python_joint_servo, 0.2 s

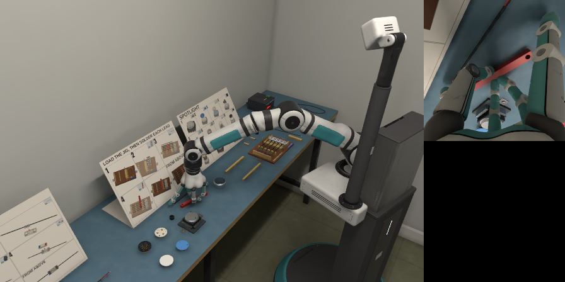R joints -57 56 61 0 63 -125, 439 581 18, 0 0 -100, -100 -3 0, 10, tips 0 -14 147, 102 -33 139, 7 11 146, -6 11 147, -100 -33 140. Torso joints 587. Base. Camera -589 1282 1105, 67 -52 -53, -61 -80 1
arm.servo_j([-0.994, 0.971, 1.070, -0.004, 1.100, -2.178])
arm.gripper.move(0.010)
arm.move_thumb(0.000, -0.014, 0.147)
arm.move_index(0.102, -0.033, 0.139)
arm.move_middle(0.007, 0.011, 0.146)
arm.move_ring(-0.006, 0.011, 0.147)
arm.move_little(-0.100, -0.033, 0.140)
torso.move(0.587)
base.move(0.000, 0.000, 0.000)

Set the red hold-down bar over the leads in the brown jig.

arm.gripper.move(0.000)
arm.move_thumb(0.000, 0.002, 0.137)
arm.move_index(0.100, -0.032, 0.140)
arm.move_middle(0.001, -0.001, 0.138)
arm.move_ring(0.001, -0.002, 0.138)
arm.move_little(-0.101, -0.033, 0.139)
